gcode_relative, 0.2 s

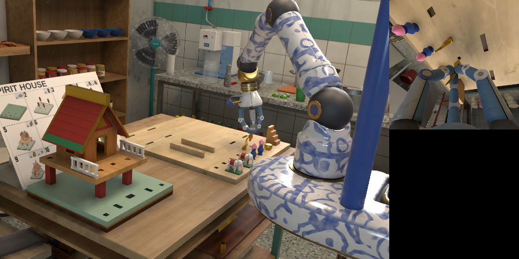R 409 -336 85, -21 -1 -98, 54 -84 -11, 4, tips 0 -9 146, 8 5 146, -9 5 146. Base. Camera -197 1079 555, 49 -81 -30, -84 -54 8

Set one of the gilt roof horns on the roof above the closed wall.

G91 G1 X13.2 Y21.2 Z28.6 A2.0 B-1.7 C11.6 S0.0
